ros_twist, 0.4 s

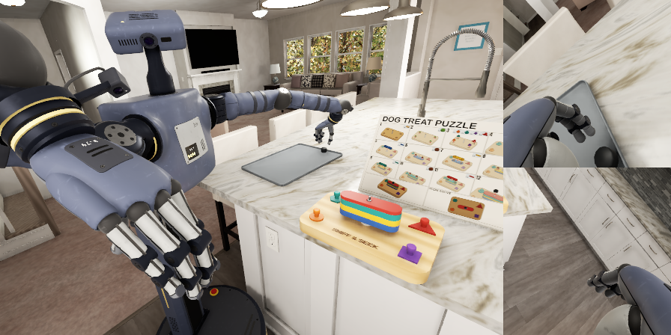R 366 -439 1233, 0 0 -100, 100 0 0, 96, tips 15 -12 123, 21 106 124, 4 106 125, -13 107 122, -28 104 102. L 448 709 980, 0 0 -100, 86 -51 0, 39, tips 15 -20 124, 24 -74 125, 6 -75 125, -10 -40 65, -21 -39 59. Base. Camera 540 -584 1409, -35 85 -40, 94 34 -9

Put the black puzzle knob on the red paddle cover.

right_twist: {linear: {x: 0.000, y: 0.000, z: 0.000}, angular: {x: 0.00, y: 0.00, z: 0.00}}
right_gripper: {position: 0.096}
right_thumb: {thumb_x: 0.000, thumb_y: 0.000, thumb_z: 0.000}
right_index: {index_x: 0.000, index_y: 0.000, index_z: 0.000}
right_middle: {middle_x: 0.000, middle_y: 0.000, middle_z: 0.000}
right_ring: {ring_x: 0.000, ring_y: 0.000, ring_z: 0.000}
right_little: {little_x: 0.000, little_y: 0.000, little_z: 0.000}
left_twist: {linear: {x: -0.003, y: -0.002, z: -0.044}, angular: {x: 0.00, y: 0.00, z: 0.00}}
left_gripper: {position: 0.039}
left_thumb: {thumb_x: 0.000, thumb_y: 0.002, thumb_z: -0.001}
left_index: {index_x: 0.000, index_y: 0.001, index_z: -0.001}
left_middle: {middle_x: 0.000, middle_y: -0.002, middle_z: 0.002}
left_ring: {ring_x: 0.000, ring_y: 0.000, ring_z: 0.000}
left_little: {little_x: 0.000, little_y: 0.000, little_z: 0.000}
cmd_vel: {linear: {x: 0.000, y: 0.000}, angular: {z: 0.000}}
